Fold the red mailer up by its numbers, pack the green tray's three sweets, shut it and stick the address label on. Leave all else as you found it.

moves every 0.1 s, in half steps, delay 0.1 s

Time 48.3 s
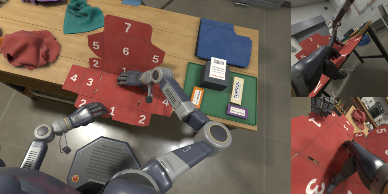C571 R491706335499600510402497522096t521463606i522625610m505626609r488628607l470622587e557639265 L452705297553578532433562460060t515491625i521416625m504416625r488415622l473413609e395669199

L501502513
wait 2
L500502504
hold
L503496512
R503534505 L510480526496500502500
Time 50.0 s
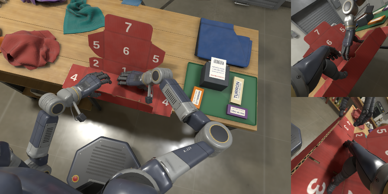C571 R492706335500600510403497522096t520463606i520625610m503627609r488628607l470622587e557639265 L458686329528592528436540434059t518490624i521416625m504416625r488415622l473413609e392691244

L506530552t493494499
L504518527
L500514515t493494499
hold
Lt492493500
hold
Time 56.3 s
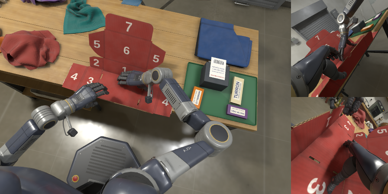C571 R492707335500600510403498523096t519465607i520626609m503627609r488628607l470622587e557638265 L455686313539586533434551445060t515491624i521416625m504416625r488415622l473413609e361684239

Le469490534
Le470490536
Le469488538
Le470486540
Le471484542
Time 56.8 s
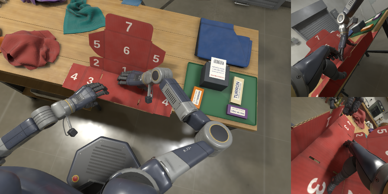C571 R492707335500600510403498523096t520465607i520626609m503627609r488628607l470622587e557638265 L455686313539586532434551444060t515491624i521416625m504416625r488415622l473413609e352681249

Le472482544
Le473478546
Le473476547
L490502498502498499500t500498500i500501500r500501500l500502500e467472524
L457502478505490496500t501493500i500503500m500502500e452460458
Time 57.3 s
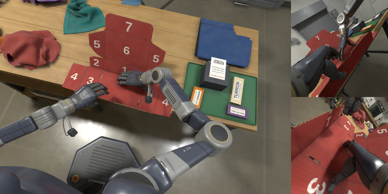C571 R492707335500600509403498523096t520465607i520626609m503627609r488628607l470622587e557638265 L454686312539586533434551445060t515491624i521416625m504416625r488415622l473414609e344674260

L432504463506482495500t500498500i500501500m499500500l500501500e442448399
L429508465506478495500t500501500m500501500r500501500e455442373
L434514471507476492500e477438363
L444516475506480493500e497442369
L458514480505484496500e514452388
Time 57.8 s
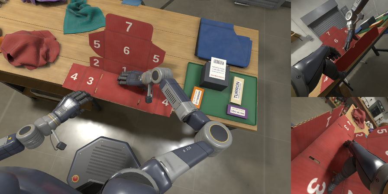C571 R492707335500600510403498523096t519465607i520626609m503627609r488628607l470622587e557638265 L436687303536581546449559437057t515489624i521417625m504417625r488416622l473415609e335659227

L464510488505486496500e528458399
L464514488504488498500e531456411
L463518486502486499500e507454448
L452520482505480496500e466448507
L445524486509476491500e451456536
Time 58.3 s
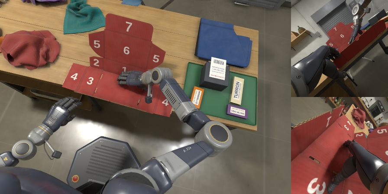C571 R492707335500600510403498523096t519465607i520626609m503627609r488628607l470622587e557638265 L425691298531578555461563433057t515489624i521417625m504417625r488416622l473415609e337646211

L473540517507484492500e487512528
L506556550e525566517
L512556569500498500500
L504544571
L509526573
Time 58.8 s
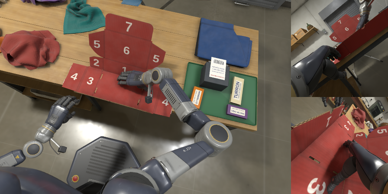C571 R492707335500600510403498523096t519465607i520626609m503627609r488628607l470622587e557638265 L422704311529575560468567432057t515489624i521417625m504417625r488416622l473415609e339657218

L518512573499498503500
L515506552492496506500e571552476
L513494529489498505500e565534468
L515482519493500503500m499499501e522518501
L515484519493502503500e469510552
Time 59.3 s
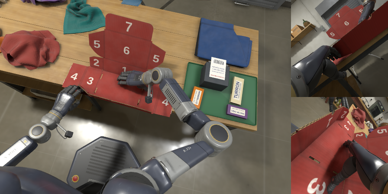C571 R492706335500600510403498523096t519465607i520626609m503627609r488628607l470622587e557638265 L426702321526579556467562428057t515489624i521419625m504417625r488416622l473415609e353669216

L515488519485500507500e445508591
L519488522476500511500e453514612
L526484519469500514500
L533480514467498515500i501497500
L535478508467496515500
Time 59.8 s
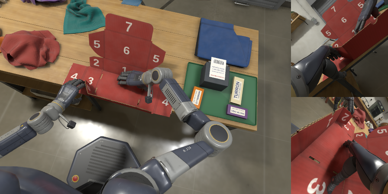C571 R492707335500600510403498523096t519465607i520626609m503627609r488628607l470622587e557638265 L431699324518591538463542417057t515489624i521418625m503417626r488416622l473415609e345675243

L534478506465496516500
L533480505467498515500t500498500i500501500m501501499r500501500l500501500
L532482503471498513500t500494500i500504500m501502499
L529488502477496513500t501487499i500507500m500504499r500504500l500504500
L529494500484494509500t501477496i500512499m500507499
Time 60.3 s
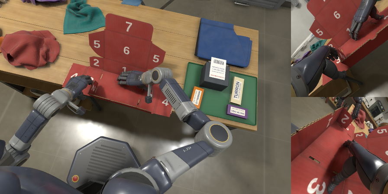C571 R492707335500600510403498523096t519465607i520626609m503627609r488628607l470622587e557638265 L439693324506599512462513409048t515483624i521421625m504419625r488418622l473416609e380691250

L526496499489492505500t501479495i500512498m500508499r500505500l500505500
L522498499493494503500t499507501i500499500m500502501
L522498499496494502500t502509502i500498501m500502501r500505500l500505500
L522498496498494501500t504502502i500500501m500499501r500508500l500507500
L517500499500494500500t502489498i500506499m500501499r500506500l500505500
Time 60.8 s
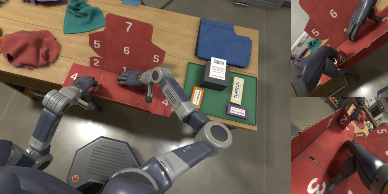C571 R492707335500600510403498523096t519465607i520626609m503627609r488628607l470622587e557638265 L444692322502600506467507406038t515479624i521427625m504425625r488426622l473424609e396692248

L513502499500496500500t502477494i500511497m500504498r500504500l500504500
L513502499500496500500t504470490i500515496m500507498
L513500500499496498500t505470488i500516495m500507498
L512498501t504478491i500513496m500505499e513498494
L513498500502498499500t505475489i499517494m500507499r500505500l500504500e512498492
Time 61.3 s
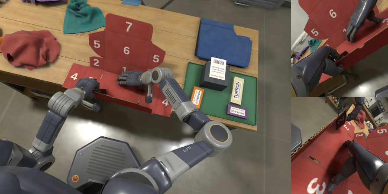C571 R492707335500600510403498523096t519465607i520626609m503627609r488628607l470622587e557638265 L447692321502600506471506404009t513460620i521439623m504433622r488430622l473428609e398691248

L513498500502498499500i499515495m500506499r500506500l500506500e509500496
L512498501500498500500t506481491i499515495m500506499r500506500l500506500
L513498500499498498500t507481491i500517494m500504500r500504500l500505500
L514498498501498497500t507480491i500518494m500504500r500504500
L514498498t508478490i500519493m500504500l500503500
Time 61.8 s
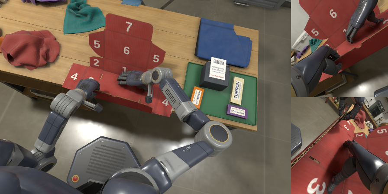C571 R492706335500600510403498523096t519465607i520626610m503627609r488628607l470622587e557638265 L448692320502600506475507403001t512457620i519441624m504441622r488439622l472437609e399691247

Lt508477489i500520492m500505499r500503500l500503500
Lt509476488i501521491m500505498r500503500l500503500
Lt509475488i503522491m500506498r500503500l500503500
hold
hold
Lt511473486i504523490m501507497r500502500l500502500
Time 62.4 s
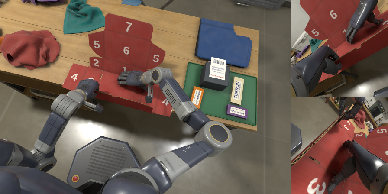C571 R492706335500600510403498523096t519465607i520626610m503627609r488628607l470622587e557638265 L448692320502600507475507403000t511457621i516441624m503442623r488442622l472441609e400691247

hold
Lt511476489i503519493
L510502502t509480492i502516494m500505498
L507502506500504500500t506487495i501510496m500503498
L505504506t501497499i500503499m500501500r500501500
L503504507499504498500t499500500i499500500m500499500r500499500l500499500
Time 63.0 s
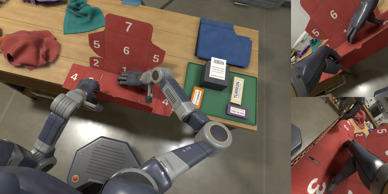C571 R492707335500600510403498523096t519465607i520626610m503627609r488628607l470622587e557638265 L448692320502600507474507404001t512458622i520441625m504442623r488444622l472443609e400691247

L502504508499504498500t500501500i499499500m500498500r500497500l500498500
L497504508t500499499i500500499m500500499r500499500l500499500
L495504509500502500500t501500499i500499499m500499500r500498500l500498500
L493504510500504500500t501505500i500495500m500495501r500494500l500494500
L492502510t502513501i501491501m500492502r500489500l500492500
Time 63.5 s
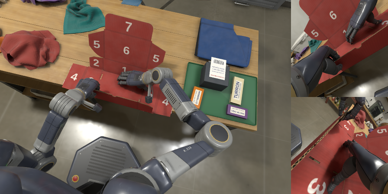C571 R492707335500600510403498523096t519465607i520626609m503627609r488628607l470622587e557638265 L447692321503600506471507404006t512461622i519439625m504440623r488441622l472440609e399691247

L489502509500502500500t502514501i501494500l500491500
L488502508500504500500t502517501i502494500m500494501r500492499l500491500
L486504509498506501500t502513501m500495501l500493500
L487504506498506501500t501510500i501495500m500494500r500495500l500493500
L485502507500504500500t500503500i501494500m500493500r500494500l500494500
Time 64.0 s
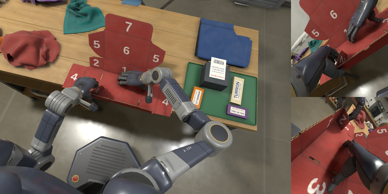C571 R492707335500600510403498523096t519465607i520626609m503627609r488628607l470622587e557638265 L444692322503600506467507406038t515482624i521429625m504430625r488428621l472427609e396692248

L479502507500504500500l501495500
L474502505500506500500t500501500i500494500m500494500r500494500l501494500
L469502505500508500500
L463500510497508499500t500504500i500494500m500495500r500495500l500495500
L448492522495508494500t500512500i500488500m500488500r500489500l500492500
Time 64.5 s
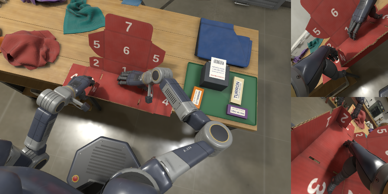C571 R492707335500600510403498523096t519465607i520626609m503627609r488628607l470622587e557638265 L437692323503600506462507408049t515485624i521421625m504421625r488420622l473418609e389692249

L446484531495504489500
L468476541492498484500r500493500
L492472550488494479500t500503500l500497499e654480537
L503476560486492475500e636468561
L501486570487492473500e600462573
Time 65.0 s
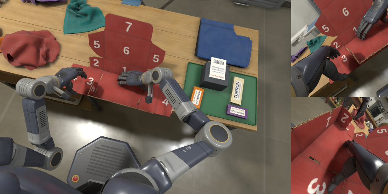C571 R492707335500600510403498523096t519465607i520626609m503627609r488628607l470622587e557638265 L429685334521598498464506407072t515497624i521410625m504410625r488409622l473409608e416688256

L500496577487490471500
L501502579486490469500
L501502579486490469500
L501502579487490471500
L503502558490492478500
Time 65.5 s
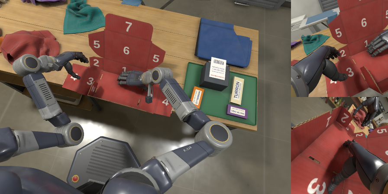C571 R492707335500600510403498523096t519465607i520626609m503627609r488628607l470622587e557638265 L430684352546588490473503404073t515497624i521410625m504410625r488409622l472408608e429677277

L501502526
hold
hold
L501502502
hold
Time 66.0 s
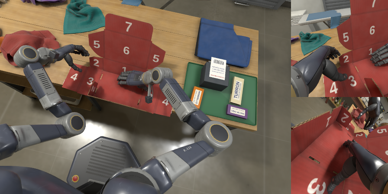C571 R492707335500600510403498523096t519465607i520626610m503627609r488628607l470622587e557638265 L431684357552585488475502403073t515497624i521410625m504410625r488409622l472408608e429676280

hold
L500504500
hold
L501504502
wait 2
L501502535492496488500
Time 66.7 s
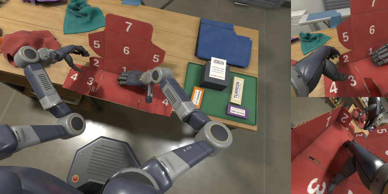C571 R492707335500600510403498523096t519465607i520626610m503627609r488628607l470622587e557638265 L431684357552585489475502403073t515497624i521410625m504410625r488409622l472408608e429676279

L502502567486492475500e511462561
L502504581486490469500e505456568
L503506578486490469500e495460562
L501512574486490469500
L503522569486490469500
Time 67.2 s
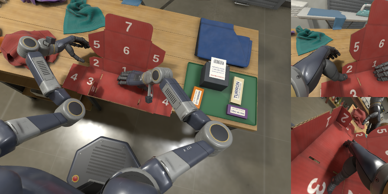C571 R492707335500600510403498523096t519465607i520626610m503627609r488628607l470622587e557638265 L432684374571568484482496402073t515497624i521410625m504410625r488409622l472408608e429666296

L509536558487488471500
L520544544489490476500
L541538518493494485500
L557524494497500495500
L540512462499512498500
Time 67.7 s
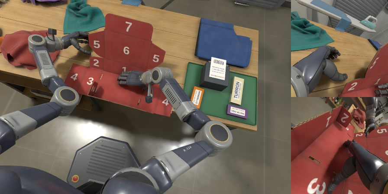C571 R492707335500600509403498523096t519465607i520626610m503627609r488628607l470622587e557638265 L440692384585550483486490402073t515497624i521410625m504410625r488409622l472408608e427664299

L513506437498526496500
L507504433497532493500e496508495
L519506441495534489500t499500500i500501500m500501500
L538504449494528483500
L548506456491520480500t500498500i500503500m500503500r500503500l500502501
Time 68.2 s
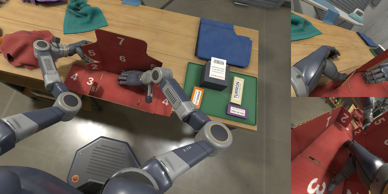C571 R492707335500600510403498523096t519465607i520626610m503627609r488628607l471622587e557638265 L445692368581543462462489408070t514495624i521410625m504410625r488409622l472408608e427667296

L542506467492508482500
L530504479494498487500t501496500i500505500m500504500r500504500l500504501
L521502488497492493500t501495500i500503500m500501500r500504500l500504500
L516502491497490495500t502487500i500507500m500503500r500505500l500505500
L512504492498490496500t502490500i500505500r500506500l500505500
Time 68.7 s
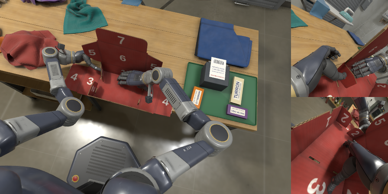C571 R492707335500600510403498523096t519465607i520626610m503627609r488628607l470622587e557638265 L454692360586530458459490409058t514488624i521416625m504414625r488415622l473414609e431669290

L510502493498492496500i500504500m500503500r500506500l500505500
L508502494501492497500t500496500i500504500m500504500r500506500l500506500
L506502495505494497500t500496500i500504500m500505500r500505500l500505500
L505502496506494499500i500504500r500504500
L505502496506494499500t500496500i500504500m500504500r500504500l500503500
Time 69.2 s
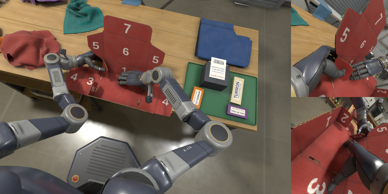C571 R492707335500600510403498523096t519465607i520626610m503627609r488628607l470622587e557638265 L456692358589529465465493406042t515479624i521423625m504420625r488424622l472422609e434670284

L505502496506496499500m500503500r500504500l500503500
L506502495506496499500t500496500i500503500m500504500l500504500
L506502495505494497500t500496500i500503500m500503500r500503500l500503500
L506502495504494498500i500504500m500503500r500503500l500503500
L505502496502496499500t501495499i500506499m500503499r500503500l500503500e511498486
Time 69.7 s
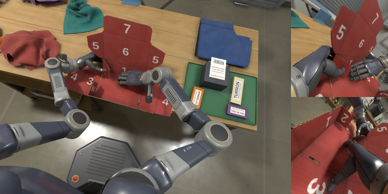C571 R492707335500600509403498523096t519465607i520626610m503627609r488628607l470622587e557638265 L457692357591530471470499405034t515474624i521427625m504425625r488429622l472427609e436671279

L505502497502496499500t501494499i500506499m500504500r500503500l500503500
L505502497502494499500t501493498i500506499l500503500
L504502498500494500500t501493499i500506500m500503500r500502500
L504502498498494501500t501493498i500507499m500503499r500502500l500502500
L504502498500494500500t501492498i500507498m500504499r500503500l500502500
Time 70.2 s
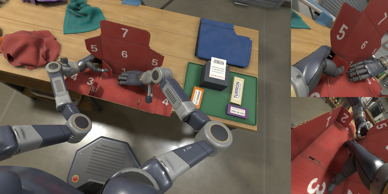C571 R492707335500600509403498523096t519465607i520626610m503627609r488628607l470622587e557638265 L458692356592530476475500403023t516468623i521432625m504430625r488433622l472431609e438671276

L505504496500494500500t501492498i500508498m500504499r500503500l500503500
L503502497500496500500t500493499
L502502499t500493499i500507499m500503500r500502500l500502500
Lt501493498i500507499m500503500r500502500l500502500
Lt501492498i500507499m500504500r500503500l500503500
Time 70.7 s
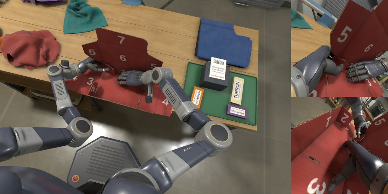C571 R492707335500600510403498523096t519465607i520626609m503627609r488628607l471622587e557638265 L459692355593530479478500402008t516460621i521439624m504435624r488437622l472435609e439671273

Lt501492497i499509498m500504499r500503500l500503500
Lt501491496i499510497m500504499r500503500l500503500
Lt501490496i499511497l500503500
Lt501488495i500512496m500503499r500502500
Lt501487495
Lt502485494i499513495m501504499r500502500
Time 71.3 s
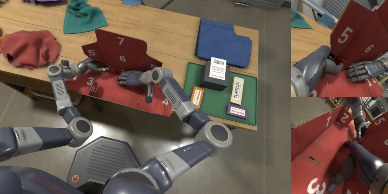C571 R492707335500600510403498523096t519465607i520626609m503627609r488628607l471622587e557638265 L459692355593530479478500402003t516458621i521440624m504440623r488441622l472440609e439671273

Lt502484494i499514495l501501500
Lt502483493i499515495m500505499r500505498
Lt502482492i499516494l500501500
L502502504t502481491i499517494m500506498l500501500
L500504504498502501500t502479490m501507497l500502500
L498504505498504501500t502485494i500513496m501505499
L496504506498506501500t501491496i500508497m500503499r500502499
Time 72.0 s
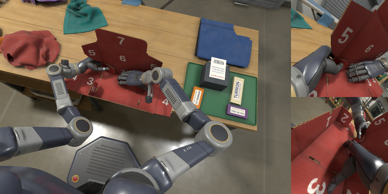C571 R492707335500600510403498523096t519465607i520626609m503627609r488628607l470622587e557638265 L459692355593530478477500403003t516459622i521441625m504441624r487442621l473442609e439671274

L496502506498506501500t500496499i500503499m500501500r500501500l500499500
L496502506498504501500t499499500i499500500m499500500r500499500
L494504507498504501500t500500499i499499500m500498500r500498500l500497500
L494504507500504500500t500498499i500501499m500500499r500499500l500499500
L494502507500504500500t500500499i500500499m500499499r500499500l500498500
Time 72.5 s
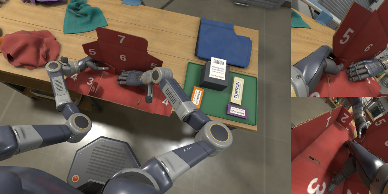C571 R492707335500600510403498523096t519465607i520626609m503627609r488628607l470622587e557638265 L458692356592530473472499404007t516460622i520438625m504440624r487441621l472440609e437671278

L496500506498504501500t500503500i500497500m500496500r500496500l500496500
L494502507496506502500t499515501i500489500m500489501r500490500l500491500
L493502508494506501500t499513501i501493500m500494501r500493500l500492500
L494502507494506501500t499520501i501489500m500490501r500489500l500489500
L495502509494506501500i501496500m500497500r500494500l500493500
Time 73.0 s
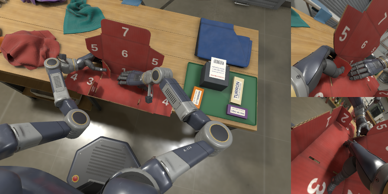C571 R492707335500600510403498523096t519465607i520626610m503627609r488628607l470622587e557638265 L456692357590530467467495406032t515476623i521428625m504430625r487431621l472430609e435671282

L495502509494506501500t500514500i500495500m500493500r500491500l500491500
L495502509495506503500t500503500
L495502509495506503500t500501500i500496500m500493500r500494500l500493500
L493504510495506503500t500500501i500495500m500494500r500495500l500495500
L492504510497508503500t500502500i500495500m500495500r500495500l500495500
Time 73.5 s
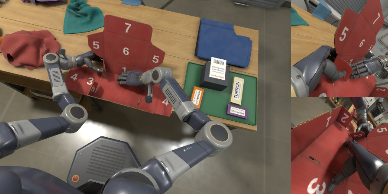C571 R492707335500600510403498523096t519465607i520626609m503627609r488628607l470622587e557638265 L455692358587529461462490408051t515487624i521421625m504421625r487421622l472418610e433670287

L488502512502510504500t500502500m500497500
L486502513502510504500t500504500i500496500m500496500r500495500l501497500
L482500513503510505500l500497500
R502534499497492499500 L461496516507512515500t500503500i500497500m500497500l500498500
R503534497497490499500 L438490518510508517500l500498500
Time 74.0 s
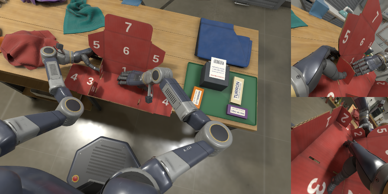C571 R492706335500600509402498522096t519465607i520626609m503627609r488628607l470622587e557638265 L449692361580536453453490412061t515491624i521415625m504415625r487414622l472413609e427668295

R502534495500490500500 L425476504503496503500t500501500
R502534495500488500500 L424462482492486484500e494500505
R501534493 L448456463488480475500
R501534493498488501500 L480456452488478475500l500499500e527514459
L519456441488478475500e535532422
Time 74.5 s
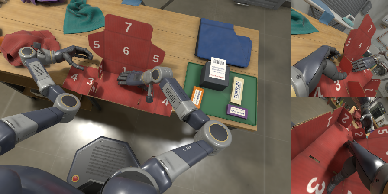C571 R492707335500600509402498520096t521464607i518626609m501627609r488628607l470622587e557638265 L434682355589525463464491407063t515492624i521414625m504415625r487414622l472411609e427669293

L540458438491482476500l500501500e531540400
R502534495500492500500 L530472460494490483500l500501500e516526429
R502534495500496500500 L511490486l500499500
L501502502l500498499
hold
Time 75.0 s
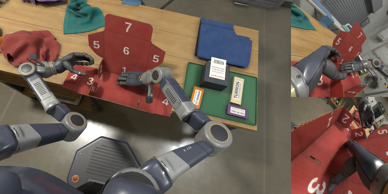C571 R492707335500600510402498521096t519465607i518626609m502628609r488628607l470622587e557638265 L439675347595512470471491405063t515493624i521414625m504414625r487414622l473414610e432675279

Ll499498499
Ll499498499
Ll499496499
Lt500502501i500496501m500498501r500501500
Lt500508501i501491501m501493501r501516496l500502500
Lt500514500i502485500m502486501r502538478l504529496
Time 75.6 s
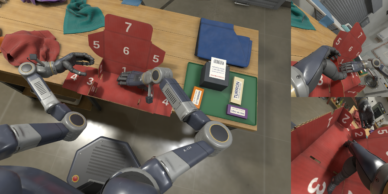C571 R492707335500600510402498520096t519465607i518626609m503628609r488628607l470622587e557638265 L439675347595512470471491405070t515496625i521410626m504412626r487419621l473415610e432675279

Lt500516499i502486499m502483500r502540459l507547474
Lt500512498m502487499r501527456l505538452
Li501496499m501493499r501509471l502514456
Lr501501486l499499477
Ll500499495
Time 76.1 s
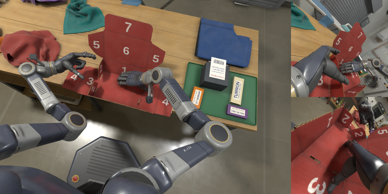C571 R492707335500600510402498520096t519465607i518626609m503628609r488628607l470622587e557638265 L439675347595512470471491405096t515513623i524395625m506394625r490460570l479462562e432675279

L503502501t500496501i500505501m500504500r500499497l500499498
L509504500t500488502i500512501m500512500r500500498
L516504501498498501500t500488501i500513500m500512500e499510483
L521504502t501487500i500510499m500512500e495514476
L522504499t500490500i500504500m500510500e496512478
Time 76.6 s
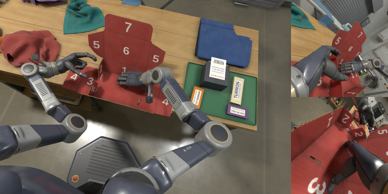C571 R492707335500600510402498520096t519465607i518626609m503628609r488628607l470622587e557638265 L442675346595512471472490405076t515499624i524409625m506407625r490460566l479461560e431676276

L520506500t500495500i500505500m500505500
L521506502501498502500t500497500i500503500m500501500
L521506502t500493500i500505500m500501500r500500499l500500499
L520506500t500499500i500501500m500502500r500499500
L520506500t500495500i500503500m500504500r500500499
